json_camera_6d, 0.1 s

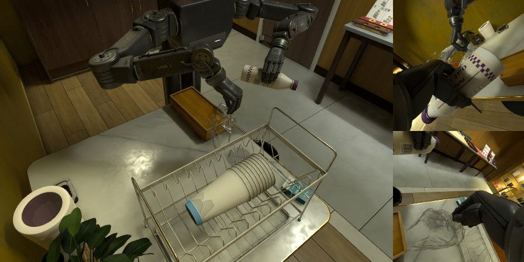R 112 -76 821, 0 70 71, 95 22 -22, 0, tips 13 37 104, 19 45 106, 3 40 106, -11 39 102, -23 39 92. L 261 -199 941, -15 89 43, 38 -35 86, 52, tips 13 -5 105, 17 -70 105, 4 -70 105, -11 -70 102, -23 -69 92. Base. Camera 1509, 0 -70 -71
{"right": {"position": [0.112, -0.076, 0.821], "rotation": [0.315, -0.678, 0.665, 0.949, 0.224, -0.221], "gripper": 0.000, "thumb": [0.013, 0.037, 0.104], "index": [0.019, 0.045, 0.106], "middle": [0.003, 0.040, 0.106], "ring": [-0.011, 0.039, 0.102], "little": [-0.023, 0.039, 0.092]}, "left": {"position": [0.261, -0.199, 0.941], "rotation": [-0.913, -0.289, 0.290, 0.381, -0.345, 0.858], "gripper": 0.052, "thumb": [0.013, -0.005, 0.105], "index": [0.017, -0.070, 0.105], "middle": [0.004, -0.070, 0.105], "ring": [-0.011, -0.070, 0.102], "little": [-0.023, -0.069, 0.092]}, "base": [0.000, 0.000, 0.000]}

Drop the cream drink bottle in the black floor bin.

{"right": {"position": [0.112, -0.078, 0.821], "rotation": [0.315, -0.677, 0.665, 0.949, 0.223, -0.222], "gripper": 0.000, "thumb": [0.020, 0.077, 0.075], "index": [0.015, 0.018, 0.092], "middle": [0.005, 0.027, 0.098], "ring": [-0.011, 0.039, 0.102], "little": [-0.023, 0.039, 0.092]}, "left": {"position": [0.261, -0.200, 0.941], "rotation": [-0.913, -0.287, 0.291, 0.382, -0.345, 0.857], "gripper": 0.037, "thumb": [0.013, -0.025, 0.103], "index": [0.017, -0.060, 0.104], "middle": [0.004, -0.066, 0.104], "ring": [-0.010, -0.066, 0.102], "little": [-0.023, -0.068, 0.092]}, "base": [0.002, 0.010, 0.026]}
